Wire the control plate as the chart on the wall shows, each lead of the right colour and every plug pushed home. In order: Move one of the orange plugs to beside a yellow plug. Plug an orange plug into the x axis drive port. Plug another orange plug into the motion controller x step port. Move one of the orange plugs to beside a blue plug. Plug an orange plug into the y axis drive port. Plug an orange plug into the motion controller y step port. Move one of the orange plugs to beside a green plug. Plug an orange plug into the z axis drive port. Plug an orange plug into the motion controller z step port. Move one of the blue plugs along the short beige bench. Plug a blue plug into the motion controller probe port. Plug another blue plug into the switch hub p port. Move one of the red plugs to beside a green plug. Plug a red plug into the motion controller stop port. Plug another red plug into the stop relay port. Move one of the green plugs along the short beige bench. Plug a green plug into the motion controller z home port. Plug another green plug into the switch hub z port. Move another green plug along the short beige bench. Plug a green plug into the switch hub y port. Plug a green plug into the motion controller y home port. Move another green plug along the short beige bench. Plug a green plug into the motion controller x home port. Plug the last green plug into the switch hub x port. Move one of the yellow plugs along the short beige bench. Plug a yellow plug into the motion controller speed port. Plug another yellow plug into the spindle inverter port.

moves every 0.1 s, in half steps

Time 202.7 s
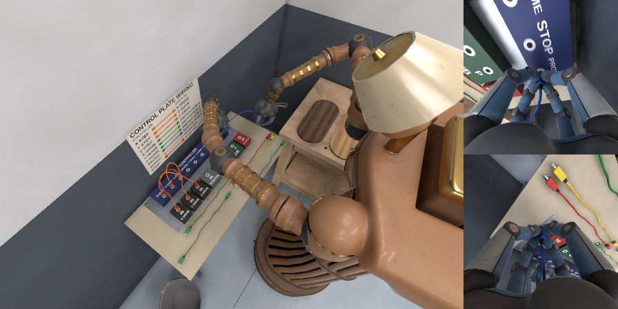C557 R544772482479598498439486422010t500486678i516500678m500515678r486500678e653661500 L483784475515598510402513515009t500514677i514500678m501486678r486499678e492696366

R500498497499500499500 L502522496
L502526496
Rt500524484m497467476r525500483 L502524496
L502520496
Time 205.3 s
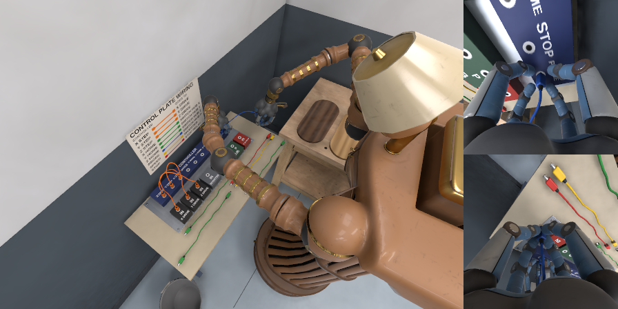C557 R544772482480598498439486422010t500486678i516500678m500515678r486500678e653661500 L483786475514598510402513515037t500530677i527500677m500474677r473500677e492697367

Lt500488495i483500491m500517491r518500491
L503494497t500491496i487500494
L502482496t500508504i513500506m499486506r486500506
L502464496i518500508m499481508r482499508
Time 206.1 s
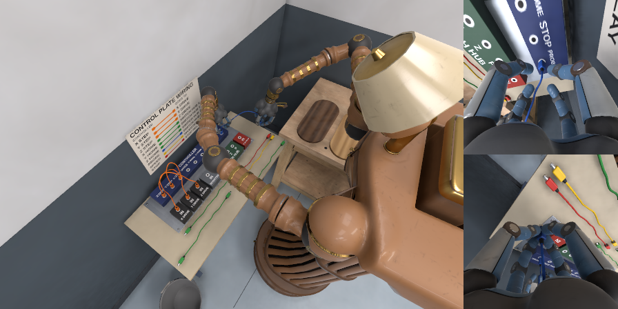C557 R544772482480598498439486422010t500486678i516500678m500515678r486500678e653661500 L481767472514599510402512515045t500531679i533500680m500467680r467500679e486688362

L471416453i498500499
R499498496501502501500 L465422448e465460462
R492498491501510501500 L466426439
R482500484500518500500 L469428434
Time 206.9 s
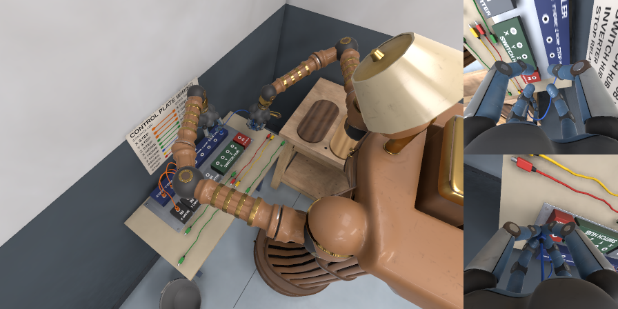C557 R532773473480598505414485452009t500487677i515500678m499515678r486500678e640666502 L472741442513598512401512509044t500531679i532500679m500468679r468500679e465673331

R447502457500554500500t499533474 L517478400500486497500e467494408
R447504457500552500500t499533474 L518482402499486496500
R448504458500552500500t499533474 L518482402499488496500
R447504457500552500500t499533474 L517482400500488497500e483496410
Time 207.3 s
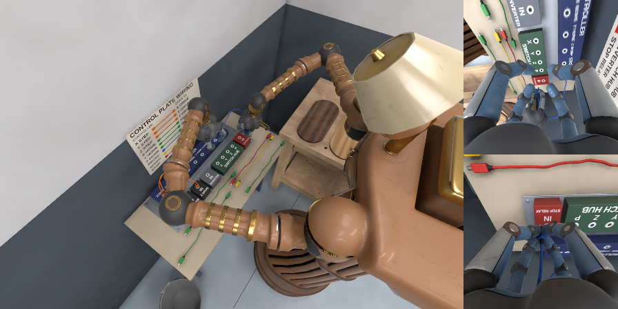C557 R522774465484598511402485485009t500487677i515500678m499515678r486500678e622673503 L475737423513598514401513500044t500531679i532500679m500468679r468500679e458672309

R447504457500552500500t499533474i461499469 L517482400500486497500e487492406
R447506457500552500500t499533474m499455461 L517482400500486497500e491494405
R445504458501554501500t499533474 L517482403500488497500e497498411
R445504458501552501500t500529479i459500466m501457465r541500465e412532475 L515484413500490497500e502498419
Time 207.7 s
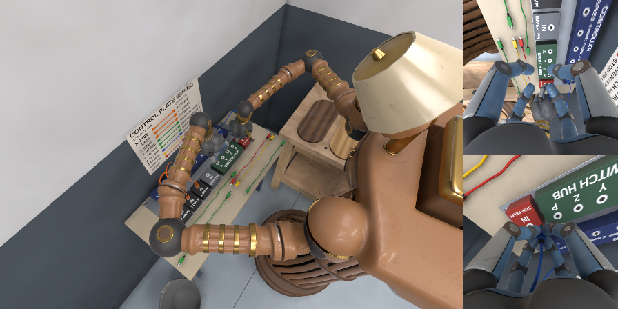C557 R509775457489598516405485526009t500487677i515500678m499515678r486500678e602680499 L479733402511598517401513490044t500531679i532500679m500468679r468500679e456669287

R454510461499546501500e422530474 L511490435499492496500
R460514469499540501500 L509490462500494497500
R478518482501524501500 L506496483499498499500
R493516493
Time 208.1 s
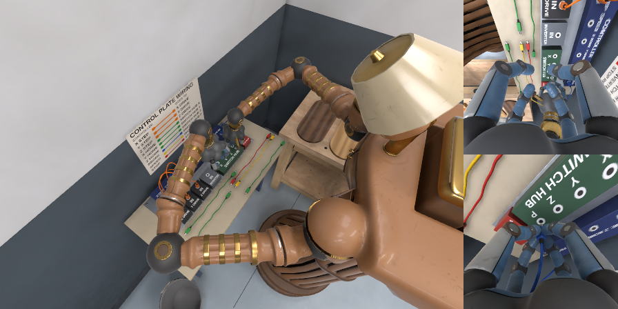C557 R501779450494598518416485552009t500487677i515500678m500515678r486500678e589685495 L480732392512598518402514485044t500531679i532500679m500468679r468500679e456669277

R500508500
R503500500499500501500t500525483i465500473m500463472r535500473
Rt500521487i470500479m500468478r529500478
hold
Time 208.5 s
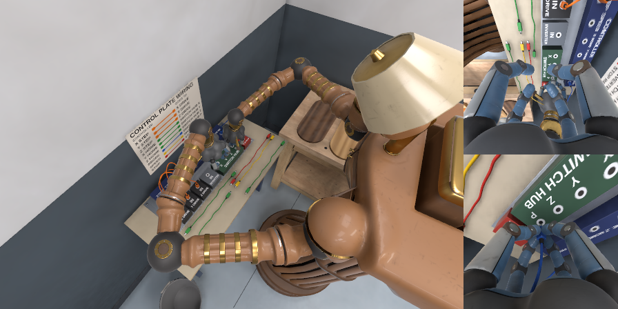C557 R501780450494598518416485553010t500486678i515500678m500515678r486500678e589686495 L481732392512598517402515485044t500531679i532500679m500468679r468500679e456669277

Rr530500478
hold
hold
R503500500 L503500500
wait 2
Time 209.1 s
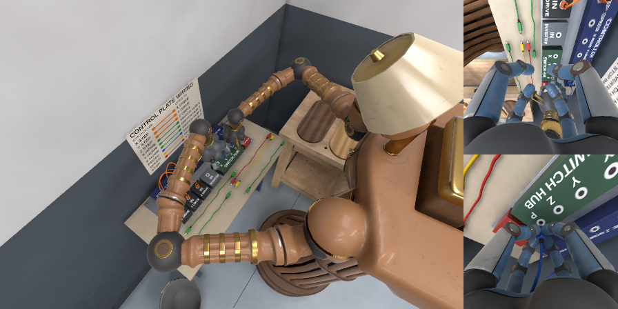C557 R501780450494598518416485553010t500486678i515500678m500515678r486500678e589687495 L480732392512598517402515485044t500531679i532500679m500468679r468500679e456669277

L501498499
hold
R501500499
R501506499500500497500
R501512499
R501512499
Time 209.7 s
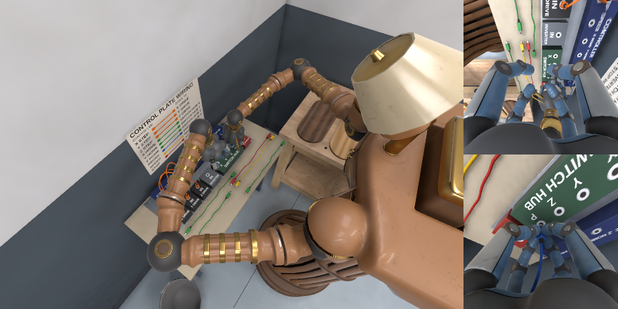C557 R501782450495598518416486553010t500486678i515500678m500515678r486500678e589687494 L480732392512598517402515485044t500531679i532500679m500468679r468500679e456669277

R501512499
R501516499
R503520500t500524483i466500474m500464473r534500474
R501524501t500527481i462500470m500460469r537500470e493510495
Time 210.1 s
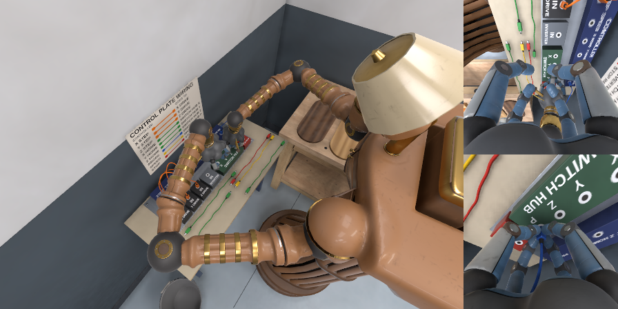C557 R501785450495598518416486553009t500486678i515500678m500515678r486500678e588689494 L481732392512598517402515485044t500531679i532500679m500468679r468500679e456669277

R501526501t500530478i459500466m500457465r541500465
R501520501
R501516501499502499500t500529479r540500466
R501506501
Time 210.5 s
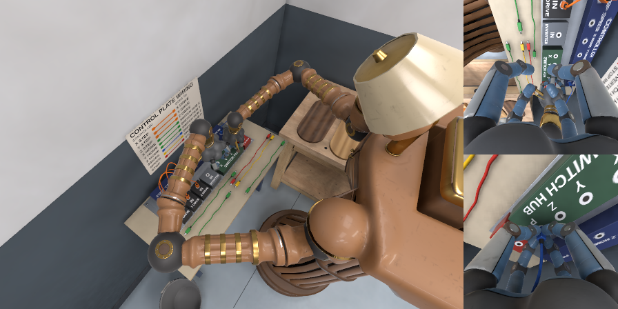C557 R501786450495598518416486553009t500487677i515500678m500515678r486500678e588690494 L481732392512598517402515485044t500531679i532500679m500468679r468500679e456669277

R501502501
R501502501
hold
hold
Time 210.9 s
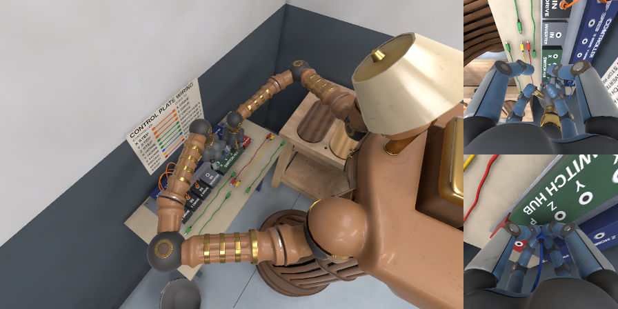C557 R501786450495598517416487553009t500487677i515500678m500515678r486500678e588690494 L480732392512598517402515485044t500531679i532500679m500468679r468500679e456669277

hold
Rt500525482i464500471m500462470r536500471
Rt500509492i483500486m500481486r517500486
Rt500490499i507500498m500506498r492500498
Rt500483501i516500501m500516501r483500501
Rt500481503i518501503m500519503r481501503
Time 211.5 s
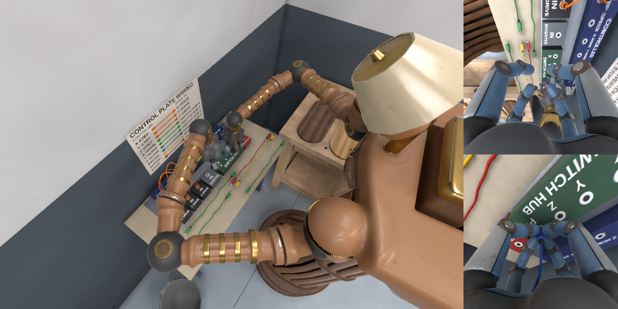C557 R500786450496598517416487553021t500478676i520500676m500519676r481499676e588690494 L480732392512598517402515485044t500531679i532500679m500468679r468500679e456669277

Rt500488502
Rt500496501i505500501m500505501r495500501
Ri499500500
R501498499t500501500i497500499m500496499r503500499
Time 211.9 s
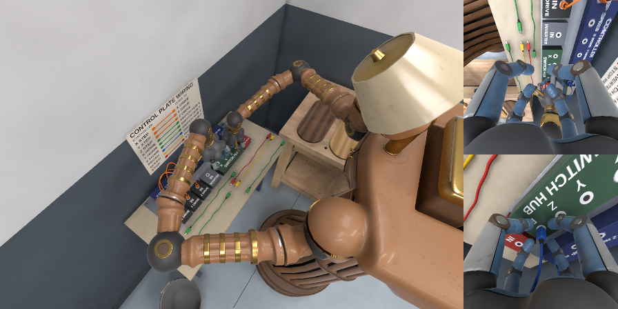C557 R501786450496598517416487553045t500468678i532500679m500532679r468500679e588690494 L480732392512598517402515485044t500531679i532500679m500468679r468500679e456669277

Rt500509497i486500494m500485494r514500494
Rt500516492i477500488m500476488r524500488
Rt500515493i478500489m500478489r522500489
Rt500493503i511500505m500511505r489500505
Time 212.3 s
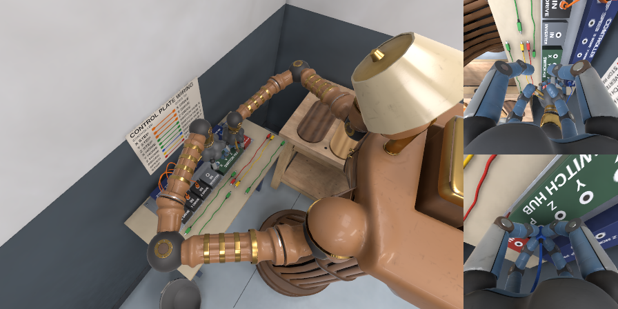C557 R500786450495598517416487553013t500483672i516499671m500515672r485499671e588690494 L480732392512598517402515485044t500531679i532500679m500468679r468500679e456669277

Rt500487507i517500509m500518508r482501509
Rt500487506i520501509m500521508r479501509
Ri508500503m500508503r492500503
R501492499t500499500i501500500m500501500r499500500
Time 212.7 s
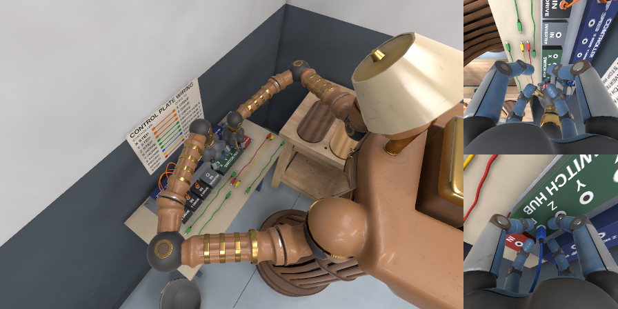C557 R501786450495598517416487553046t500468679i533500680m500534680r466500680e588690494 L481732392512598517402515485044t500531679i532500679m500468679r468500679e456669277

R501476499i499500499m500497499r503500499
R502452496e497472503 L505506493501498499500
R503428492e494458503 L508516485504492496500
R505412479i499500500e494452503 L513534469509486495500
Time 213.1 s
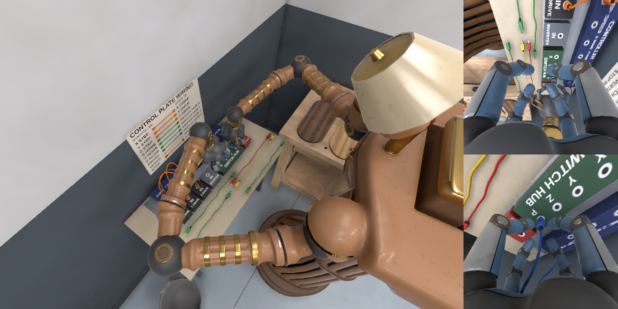C557 R501774449495598518417486553044t500469679i532500679m500532679r468500679e588684495 L481735390513597520403517482044t500531679i532500679m500468679r468500679e456671275

R509410462 L520556454514478492500
R512412448 L527570443519474491500
R514418436e471460489 L527576440519472491500e533580394
R520420436500494500500e476456489 L525578444517474492500
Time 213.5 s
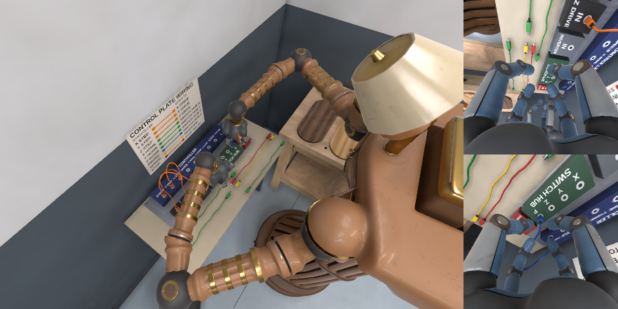C557 R503754437494598518416486553044t500469679i531500679m500532679r469500679e586674494 L486751379514593535410526466044t500531679i532500679m500468679r469500679e461686254

R529424443499484499500e489458494 L523582449517476492500
R539444472497472497500e517472506 L523586457516478494500
R548480511496456496500 L520588465513482496500
R554508538496446496500 L518588475508488500500
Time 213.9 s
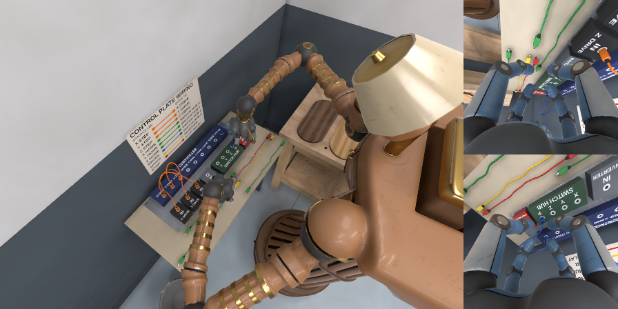C557 R512746434492599514405488529044t500469679i531500679m500532679r469500679e591667496 L490770370512587547417535456044t500531679i532500679m500468679r469500679e474706235

R553514549494446497500 L513584485506492500500
R552516548496446496500e587508524 L507568490
R550516546496444496500e588504519 L503546494500498500500
R550514546497444497500e586506514 L500524497
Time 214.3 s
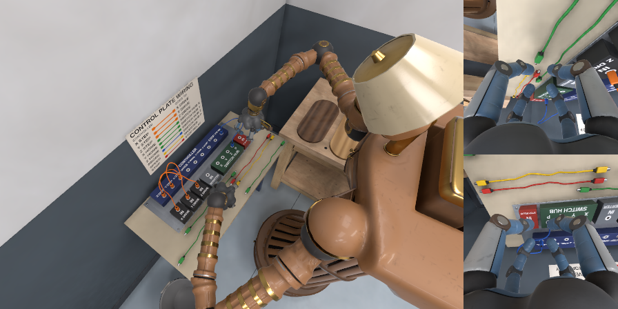C557 R523749445489599507401491487044t500469679i531500679m500532679r469500679e611669501 L491784369511586549418536455044t500531679i532500679m500468679r469500679e481717230

R552514545499446496500 L501508499
R550514546499446496500 L501500499
R550516546499446496500
R550514546500444494500
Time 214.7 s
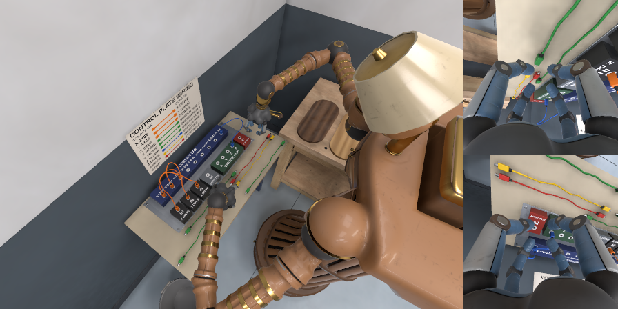C557 R534753455491600502416493447044t500469679i531500679m500532679r469500679e630671503 L491784369510586549418536454044t500531679i532500679m500468679r469500679e482717230

R550514543500444494500e564494499
R550514543500446494500
R549514545500446494500
R549512545502446496500
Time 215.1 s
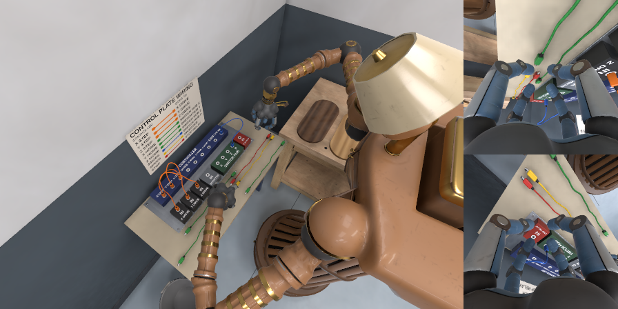C557 R545756465494600498445495417044t500469679i531500679m500532679r469500679e645670502 L491784369510586549418536454044t500531679i532500679m500468679r469500679e481717230

R549514545503444494500
R550514543503444494500e539488492
R550514543504446496500e543486491
R549524542503446497500e540496490
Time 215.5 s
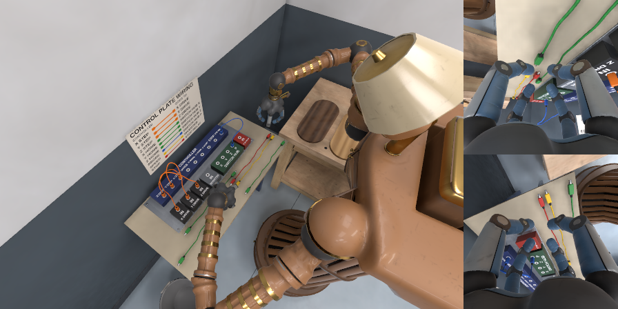C557 R556760475498600499485498401044t500469679i531500679m500532679r469500679e656668499 L491784369510586549418536454044t500531679i532500679m500468679r469500679e481717230

R548542540503448497500e534512490
R540564534503458497500e522530494
R526580522503470497500e508540500
R514584512503482500500e496544501 Le500492503
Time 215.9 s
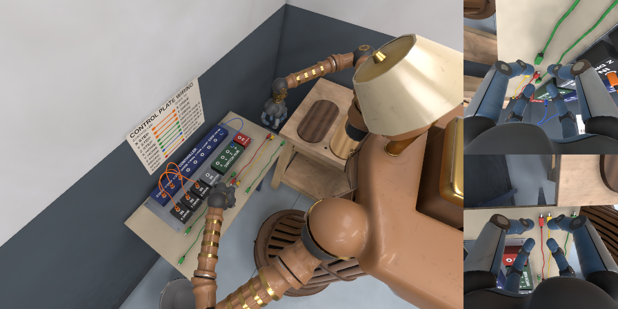C557 R563773482500600499512499401044t500469679i531500679m500532679r469500679e662673498 L491784369510587549418535454044t500531679i532500679m500468679r469500679e481717230

R508586503e490550501
R504570499503498500500
R500544497
R500522497
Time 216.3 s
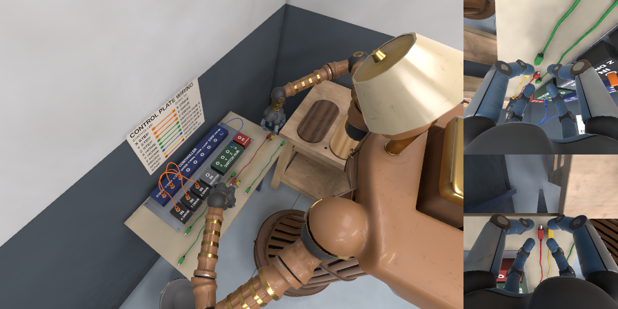C557 R564789482500600500516500401044t500469679i531500679m500532679r469500679e661682498 L491784369510587549418535454044t500531679i532500679m500468679r469500679e481717230

hold
hold
hold
hold
R500500497t500502500i497500500m500497500r503500500
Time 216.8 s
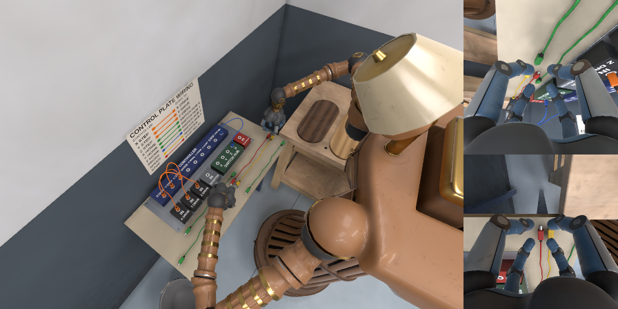C557 R564790482500600501516501401043t500469679i531500679m500531679r469500679e661683498 L491784369510587549418535454044t500531679i532500679m500468679r469500679e481717230

R497500494t500504500i495500500m500495500r505500500
R496500493t500504500i496500500r504500500
R493500493t500507497i489500495m500489495r512500495
R493502493t500501500i499500500m500499500r501500500
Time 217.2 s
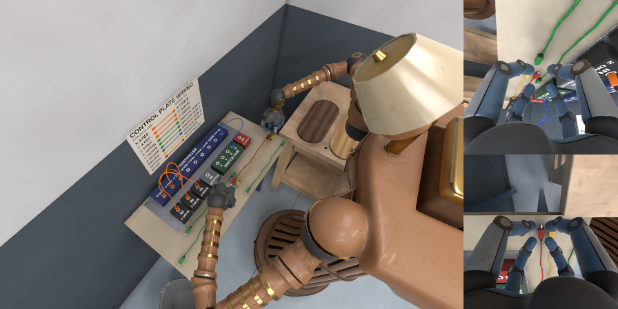C557 R563790481500600500516500401029t500475677i523500677m500523677r477500677e660684498 L491784369510587549418535454044t500531679i532500679m500468679r469500679e481717230

R493502493
R495500491t500498502
R495500491
R495500491r499500500
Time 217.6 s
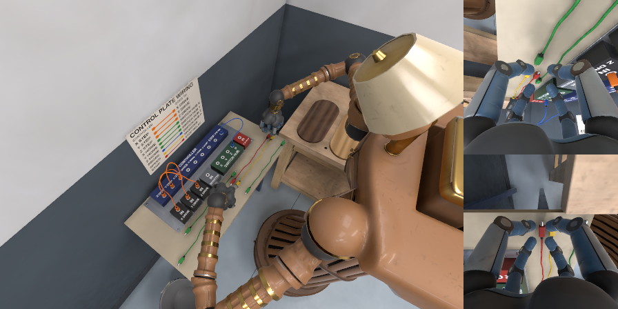C557 R562791480500600501516501401034t500473679i526500679m500526679r474500679e658685499 L491784369510587549418535454044t500531679i532500679m500468679r469500679e481717230

R495502491
R493502493
R492504491
R491508490
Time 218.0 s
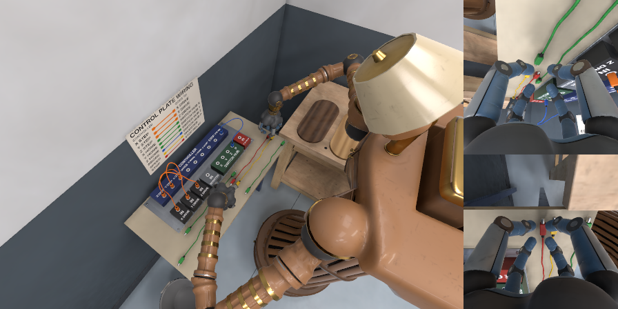C557 R560792478500600501516501401034t500473679i526500679m500526679r473500679e656686499 L491784369510587549418535454044t500531679i532500679m500468679r469500679e481717230

R492516488499500501500
R495524491
R497530494500500500500
R500526497
